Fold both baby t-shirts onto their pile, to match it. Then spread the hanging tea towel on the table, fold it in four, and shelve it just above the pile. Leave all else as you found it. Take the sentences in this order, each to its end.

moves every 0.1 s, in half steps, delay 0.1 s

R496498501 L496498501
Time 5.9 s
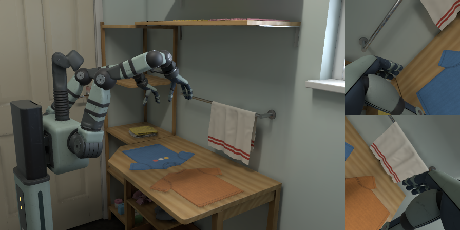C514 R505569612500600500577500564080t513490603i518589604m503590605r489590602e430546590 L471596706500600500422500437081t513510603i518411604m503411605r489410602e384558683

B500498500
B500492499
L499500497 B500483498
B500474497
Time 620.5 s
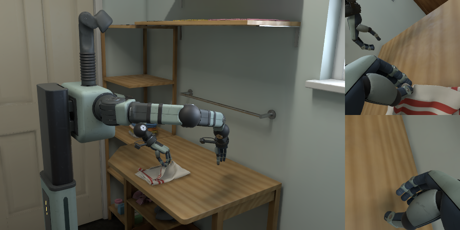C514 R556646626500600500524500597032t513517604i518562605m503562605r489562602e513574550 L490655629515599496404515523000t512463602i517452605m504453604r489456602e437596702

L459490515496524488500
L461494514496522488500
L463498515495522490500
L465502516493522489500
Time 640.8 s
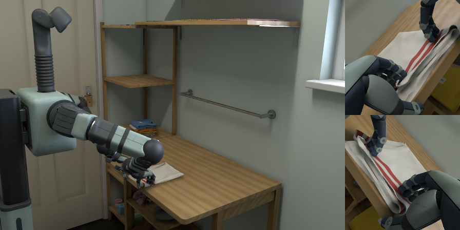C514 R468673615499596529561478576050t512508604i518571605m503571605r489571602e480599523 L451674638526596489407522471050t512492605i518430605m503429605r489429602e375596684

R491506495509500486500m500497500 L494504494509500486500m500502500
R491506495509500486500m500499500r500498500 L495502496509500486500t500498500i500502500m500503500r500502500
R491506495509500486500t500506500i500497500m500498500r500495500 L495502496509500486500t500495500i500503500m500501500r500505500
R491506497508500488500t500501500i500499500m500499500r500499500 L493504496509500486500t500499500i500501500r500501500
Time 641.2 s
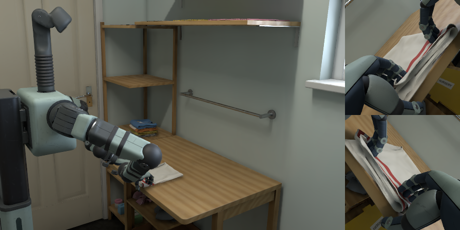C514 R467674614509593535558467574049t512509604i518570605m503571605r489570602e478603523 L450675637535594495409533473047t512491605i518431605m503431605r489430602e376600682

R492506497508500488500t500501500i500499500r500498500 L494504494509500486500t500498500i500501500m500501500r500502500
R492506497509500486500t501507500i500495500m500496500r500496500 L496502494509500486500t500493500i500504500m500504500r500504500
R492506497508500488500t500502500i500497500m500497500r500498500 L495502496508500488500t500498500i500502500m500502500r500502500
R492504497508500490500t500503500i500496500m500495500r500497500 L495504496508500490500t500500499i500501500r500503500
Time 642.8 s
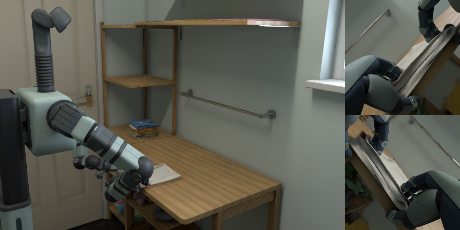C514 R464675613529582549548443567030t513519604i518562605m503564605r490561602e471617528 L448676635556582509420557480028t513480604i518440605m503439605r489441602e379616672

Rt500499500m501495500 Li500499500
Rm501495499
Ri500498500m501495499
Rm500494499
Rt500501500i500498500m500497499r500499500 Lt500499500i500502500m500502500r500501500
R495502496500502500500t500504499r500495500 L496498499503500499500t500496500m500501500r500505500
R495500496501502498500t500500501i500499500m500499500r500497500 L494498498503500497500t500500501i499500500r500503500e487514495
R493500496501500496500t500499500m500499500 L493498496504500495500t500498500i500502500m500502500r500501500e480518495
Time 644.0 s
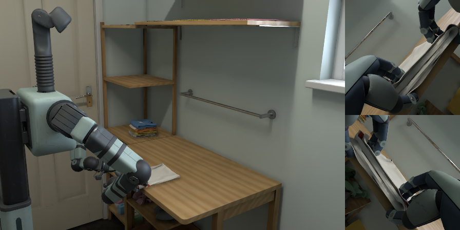C514 R463675613532580551547440565025t513522604i518559605m503561605r489556602e468621527 L447676635559580511422560481019t513474603i518444605m503442605r489444603e375620671

R494500498501500496500t500503500i500495500m500494500r500498500e489512490 L495500496503500497500t501489496i500509498m500505499r500504500e487512495
R494500498t500504499i500496499m500498499r500496500e491510489 L495500496i499509497m500504499e489510496
R497498497t501513496i499491497m500495498r500495500e494506492 Lt501492497i499510497m500505499r500504500e488508498
R496498499t502521493i499487496m500493497 L497500497t501491497i499511497
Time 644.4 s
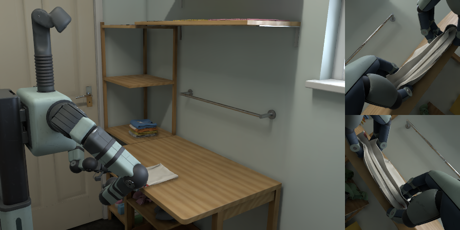C514 R463675612534579552545438565020t513524604i518556606m503557606r489555602e466623525 L447675634561579512423562482003t514463600i518448604m503447604r489448603e372622670

R496498499t502519493i499488496m500493498 L497498497t501491496m501505499r500503499e487506500
L497498497t501490496i500512497e484506499
R494500498i500490497m500496499r500498500e494504492 Li500512496m501505499r500503500e485506499
R494500498i500489497m500496499 L497498497r500502500
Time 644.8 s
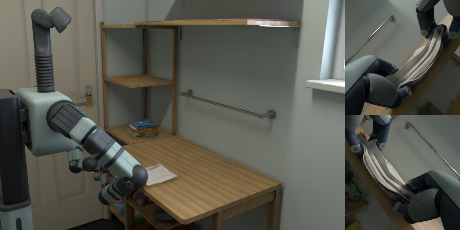C514 R462674612534579552545438564001t514538600i517551604m503552604r489551602e466623524 L447675634560579512423562482002t514463601i517448605m504449604r489451602e369623670

Rt501509496m500496499r500497500 Lt501488495i499512496m500506498r500502500e487506500
R496498499t501510496i499489496m500495499 L497498497
R496498499500500500500i499488496r500498500 Li499512496r500502500e485506499
R497498497t501511495 L496496499i499513495m500506498
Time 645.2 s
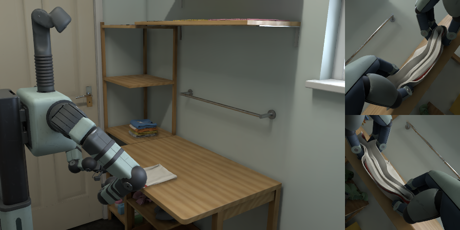C514 R462674612534579552545438565001t514537601i518550605m503551604r489549602e465624523 L446675633560579512423562482001t514463601i518449605m504450604r489452602e367625670

R497500497t501512495m501496499r500498500 Lt501487494e487504500
R497500497i500487496
Rm501496499 Lr500502499
Rm500495498
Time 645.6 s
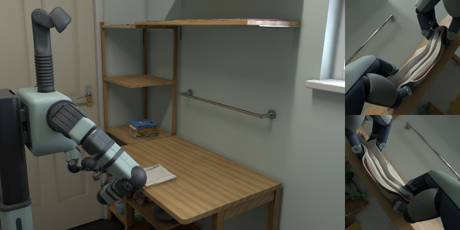C514 R461674612534579552545438565000t514537601i517550605m503550604r489547603e465624523 L446675633560579512423561482001t514463601i517449605m503450605r489453603e364625670

Rt501513494i499486495r500499500
hold
Rt501514494m500495498r500498500
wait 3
R500492500i500485494 L500492500
R503486499499500502500 L499484502497500501500
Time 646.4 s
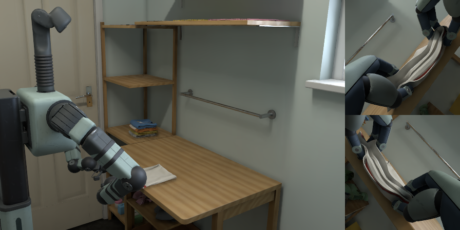C514 R461673612534579552545438565000t513537602i517550606m503549604r489545603e465624523 L446674633560579512423562482001t514463601i517449605m503450605r489454602e364625670

R503480499499500504500t502514493m500495498 L499478502
R502476501 L501476503497500501500
R504472501497500501500 L501472504497500501500
R504470501497498503500 L502470505499500504500
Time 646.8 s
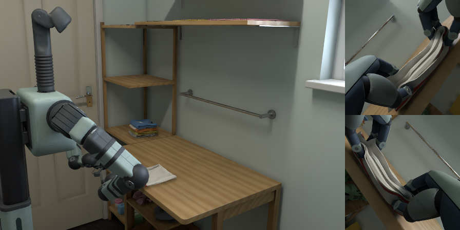C514 R462669612532580551546440565000t514537602i518550606m503547604r489544603e467622522 L446670634559580511422560481001t514463602i517449605m503451605r489454602e364623672

R506468502 L504468506499500504500
R508466503499500504500 L506466506497500503500
R509462505496500505500 L506462506497500503500
R511458506496500505500 L510458508496500505500
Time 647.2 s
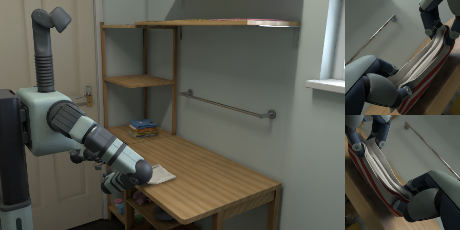C514 R463663613529582550547442567000t514537602i518550606m503547604r489544603e470617521 L448663635557581509421558480001t514463602i517449605m503451605r489455602e365619675

R514454509497500503500e518468491 L511454510496500505500
R518452510496502505500 L515452512498500506500e500462523
R520448511496502505500 L516448514498500506500e500456525
R523444512496500505500 L518444515496500505500e501448528
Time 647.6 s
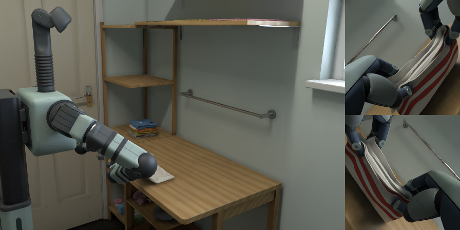C514 R467653615527584547550446568000t514537602i518550606m503547604r489544603e474610520 L451654637554584507419554479001t514463602i517449605m503451605r489455602e366612680

R523442514496500505500 L522442516496500505500e498438531
R523440514496500505500 L522440516496500507500e494434530
R523438514496500505500 L518438515496500505500
R521438512 L516438514497500503500
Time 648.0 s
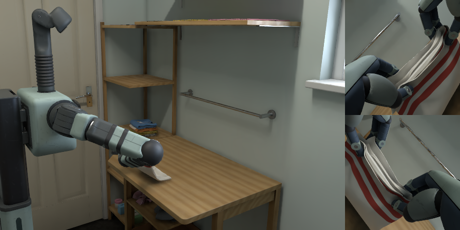C514 R471641618523586545551450570000t514537602i518550606m503547604r489544603e479598517 L456642640551586505417550478001t514463602i517450605m503451605r489455602e365600686

R521436512499502502500 L516436514
R521436512 L518436515
R523434512501500498500 L519436517502500501500
R523434512 L519434517e516454503
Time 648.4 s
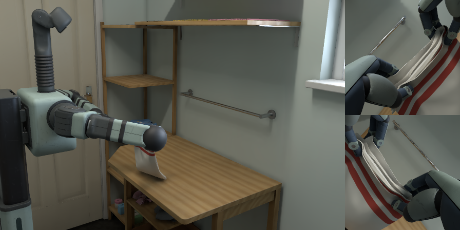C514 R476627621522587545552451570000t514537602i518550606m503547604r489544603e482584516 L460628643550586504416550477001t514463602i517449605m503451605r489455602e365587689

R523434514 L518432517e517456500
R523432514501502498500 L518430517500498500500
R521430512 L516430516501498498500
R518428508e501458515 L514430513503500499500
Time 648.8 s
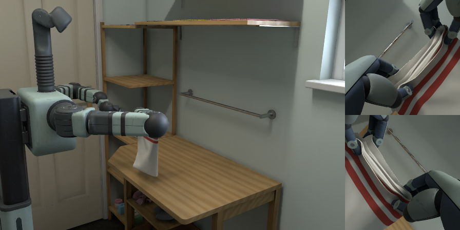C514 R481613625523586546552449569000t514537602i518550606m503547604r489544603e484574519 L465614647551586504417550477001t514463602i517449605m503451605r489455602e369577689

R513428506499500497500 L511428510
R509428503501500498500 L506426508503500499500
R506428502501500496500 L501428504
R503428499502500494500 L499426502503498497500e503460492
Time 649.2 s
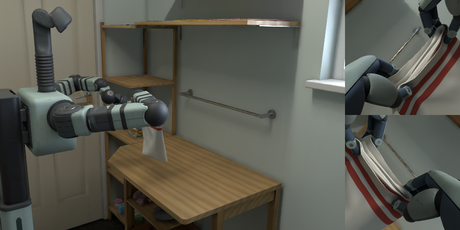C514 R483598626524585546551448569000t515538602i518550606m503547604r489544603e483564522 L467599648552585505417552478001t514463602i517449605m503451605r489455602e371567688

R501426498503500492500 L497426501506500496500e503464492
R499426497504500493500 L496426501506500494500e498466493
R499426497504500493500 L496426501504500493500e496466492
R499428497503500492500 L496428501504500493500e496468492
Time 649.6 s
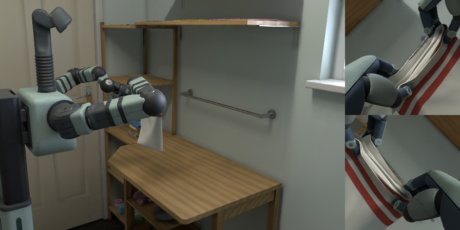C514 R483582626528583549548444567000t515538602i518550606m503547604r489544603e481555522 L467583649556583508420556480001t514463602i517449605m503451605r489455602e372558687

R501428498503500492500 L496428501506500494500
R501430498504500493500 L495430502506500494500
R499432497504502493500 L496430501504498495500
R499434497502502494500e490476503 L496432501504498495500
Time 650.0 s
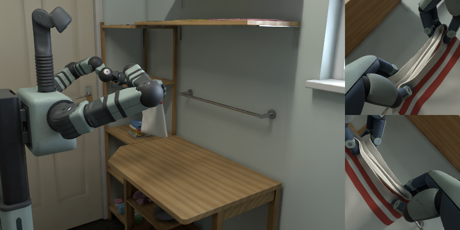C514 R483567627532579552545439565000t515538602i518551606m503547604r489544603e479548522 L467568649560579510423561482001t515463601i517449605m503451605r489455602e370551685

R501434498502500494500e492480504 L497434501506500494500
R501438498503500492500 L497438501506500494500
R499440497504500493500 L496440501504500495500
R497444497504500493500 L494442500504500495500e498486493
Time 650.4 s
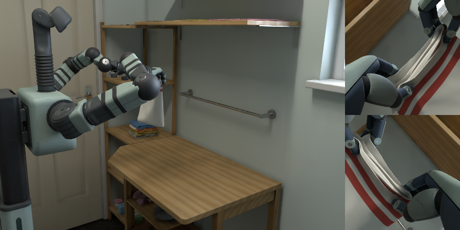C514 R483553627535577554543436563000t515538602i518550606m503547604r489544603e476542522 L467554649563576513426565483001t515463601i517449605m503451605r489455602e370544682

R498444495502500494500 L494444500504500495500
R498446495502500494500 L494446500506500496500
R498450495502500494500 L492450499506500496500
R498454495502500494500 L492452499504500495500
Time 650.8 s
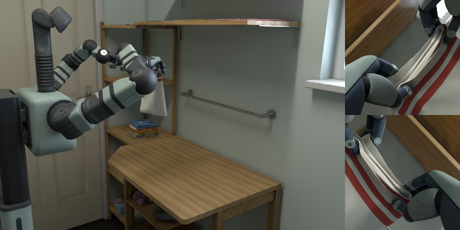C514 R482541626538574556540432562000t515538602i518551606m503547604r489544603e474537522 L466542648566573515428568485000t515463601i517449605m503451605r489455602e369540680

R498456495502500494500 L494454500504500495500
R497458497504500495500 L494456500504500495500
R497460497504500495500t500514494e496494505 L492460497504500495500
R498462495502500494500 L492464497503500497500
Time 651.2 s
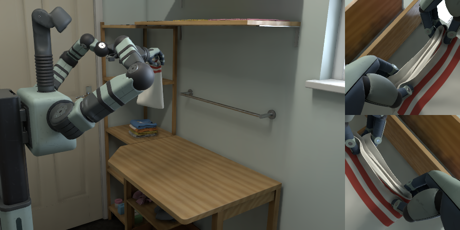C514 R481532626541571558538429560000t515538602i518551606m503547604r489544603e471534522 L465533648569570517431571487000t515463601i517449605m503451605r489455602e368536678

R498468495502500494500 L494466498503500497500
R498470495r500499500 L496470501503500497500
R499482496 L496482501
R501494498
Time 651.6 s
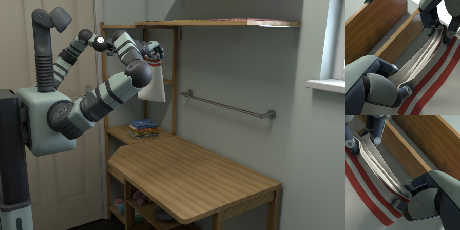C514 R480525625542569559536427559000t515538602i518551606m503547604r489544603e470532522 L465526647571568518433573488000t515463601i517449605m503451605r489455602e367533677

hold
hold
hold
L497500501
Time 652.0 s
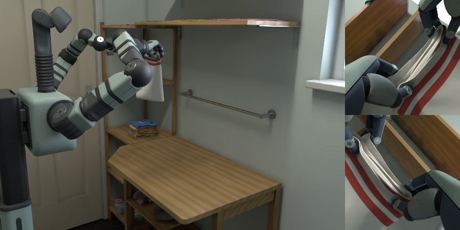C514 R481525625542569559536427559000t515538602i518551606m503547604r489543603e470531522 L465526647571568518433573488000t515463601i517449605m503451605r489455602e367533677

hold
hold
hold
hold
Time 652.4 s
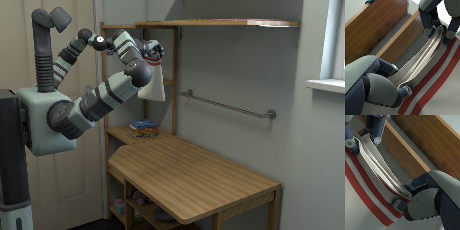C514 R480525625542569559536427559000t515538602i518551606m503547604r489543603e470531522 L464526647571568518433573488000t515463601i517449605m503451605r489455602e367533676

hold
hold
hold
hold
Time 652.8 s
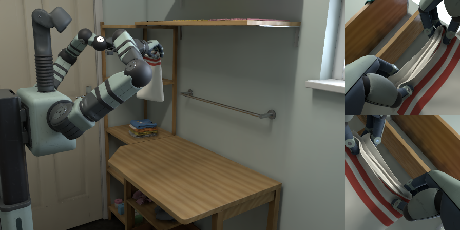C514 R480525625542569559536427559000t515538602i518551606m503547604r489543603e470531522 L464526647571568518433573488000t515463601i517449605m503451605r489455602e367533676

hold
hold
hold
L499500502
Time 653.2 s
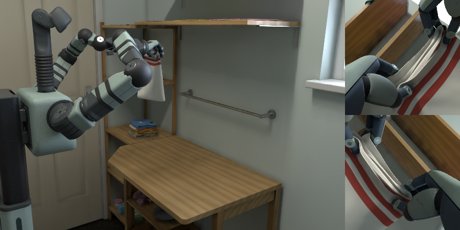C514 R480525625542569559536427559000t515538602i518551606m503547604r489543603e470531522 L464526647571568518433573488000t515463601i517449605m503451605r489455602e367533676

R501502498499502497500 L500500500
R500502500 L502502501502498501500e510506501
L502502501
R499502502 L503502499
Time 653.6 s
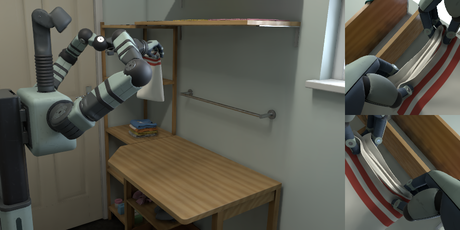C514 R481525625543568559536427558000t515538602i518551606m503547604r489543603e470531523 L465526647571568519433573488000t515463601i517449605m503451605r489455602e367533676

hold
L501500498
hold
hold
hold
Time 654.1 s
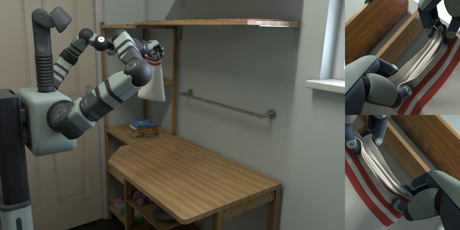C514 R481525626544568558536427558000t515538602i518551606m503547604r489543603e470531523 L465526647571568519433573488000t515463601i517449605m503451605r489455602e368533676

hold
hold
R498500499i499484494
hold
B503504501
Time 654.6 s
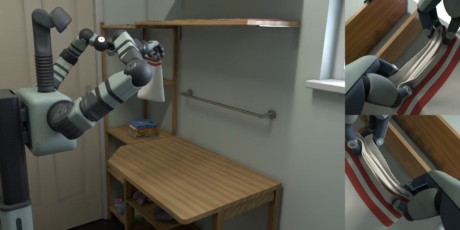C514 R481525626544569558536427559000t515538602i518551606m503547604r489543603e470531523 L466526647570568519433573488000t514463601i517449605m503451605r489455602e368533676

Rm501496498 B509510504
Rt501514493 B515518506
B521525509
B526532511
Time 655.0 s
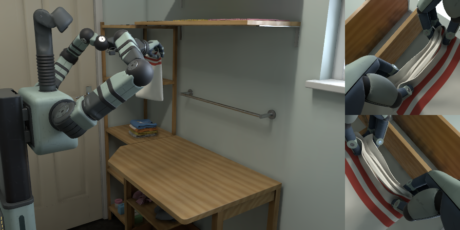C514 R481525633543568559535427559000t515538602i518551606m503547604r489543603e471531529 L465526654570568520433573488000t514463601i517449605m503451605r489455602e368533681

B531537514
B535542515
B539547517
B542551518
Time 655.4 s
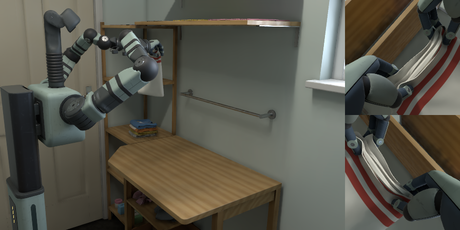C514 R480525660540569561532427561000t515538602i518551606m504547604r489543603e474531553 L463526681569568523433573484000t514463601i517449605m503451605r489455602e365533701

B544553519
L494500504 B545554520
B545555520
B544554519
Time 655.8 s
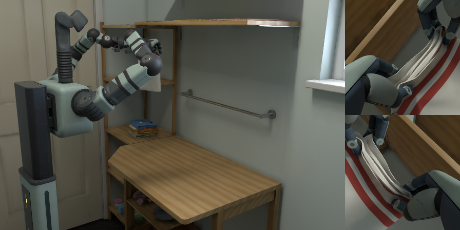C514 R477526696537569563529427562000t515538602i518551606m504547604r489543603e476531588 L459526716568569527434573480000t514463601i517449605m503451605r489455602e360533729

B543552518
B541550518
B538546517
B533541515
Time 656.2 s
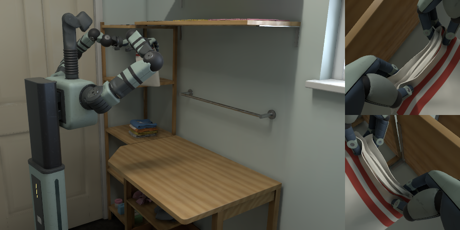C514 R471525730533569565525427564000t515538602i518551606m504547604r489543603e477531623 L452526749566568530435573477000t514463601i517449605m503451605r489455602e353533758

B529535513
B524529510
B519522508
B513515505
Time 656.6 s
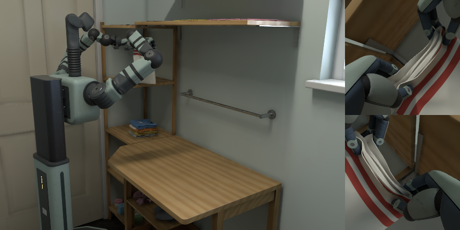C514 R466525753531569566523427565000t515538602i518551606m504547604r489543603e476531647 L447526771565568532436573475000t514463601i517449605m503451605r489455602e347533777

B507508503
hold
hold
hold
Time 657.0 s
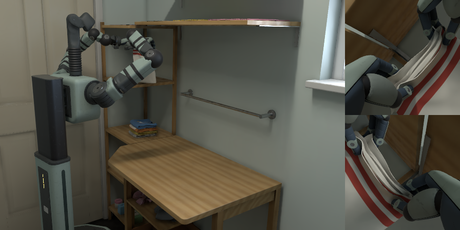C514 R465525757531569566523427565000t515538602i518551606m504547604r489543603e476531653 L446526775565568533436573474000t514463601i517449605m503451605r489455602e345533782

hold
hold
hold
hold
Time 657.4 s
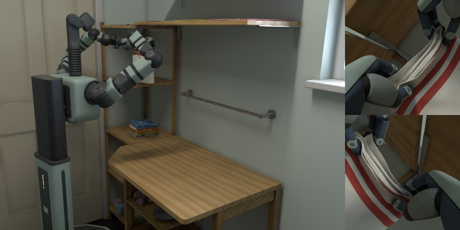C514 R466525757530569566523427565000t515538602i518551606m504547604r489543603e476531654 L446526774565568533436573474000t514463601i517449605m503451605r489455602e345533782

hold
R498498495 L498498495
hold
hold
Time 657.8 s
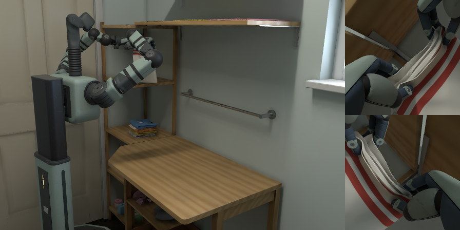C514 R466525756530568566523427565000t515538602i518551606m504547604r489543603e476531654 L446526774565568533436573474000t514463601i517449605m503451605r489455602e345533782

hold
hold
hold
hold
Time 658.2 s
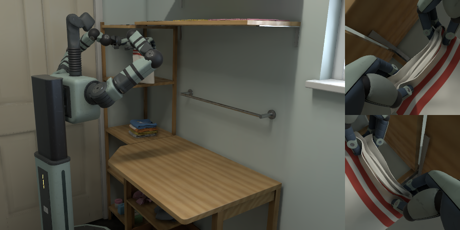C514 R466525757530569566523427565000t515538602i518551606m504547604r489543603e476531654 L446526774565568533436573474000t514463601i517449605m503451605r489455602e345533782

hold
hold
hold
R496498507 L497498508
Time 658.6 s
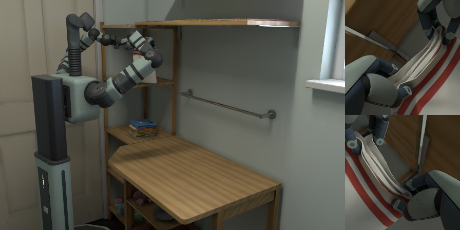C514 R466525756530569566523427565000t515538602i518551606m504547604r489543603e476531654 L446526774565568533436573474000t514463601i517449605m503451605r489455602e345533782

R494498517500502500500 L496498518500502500500
R492500525501502498500 L493500525501502498500
R493500527501504498500 L492500529501502498500
R492500529503504499500 L496500530501504498500
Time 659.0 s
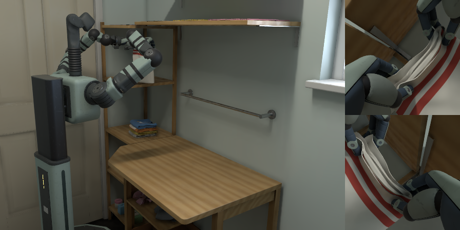C514 R465525761532568566523427565000t515538602i518551606m504547604r489543603e475530657 L446526778566568533437573475000t514463601i517449605m503451605r489455602e343535784

R492498529 L498498531
R494498530503502499500 L497500533503504499500
R497498533501504498500 L498498535503504499500
R496498537501504498500 L500498538501504498500
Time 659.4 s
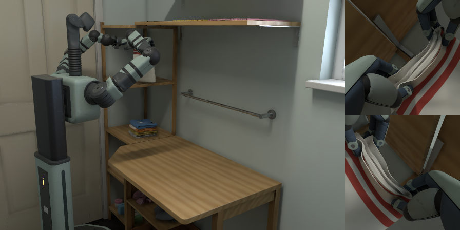C514 R464525767533567566524426563000t515538602i518551606m504547604r489543603e473529662 L446526785567567532436574477000t514463601i517449605m503451605r489455602e340539786

R496500537503504499500 L499500540501504498500
R500500538503504499500 L501500540503504499500
R502498539503504497500t500514493 L505500540503504499500
R502500539 L507498541501504498500
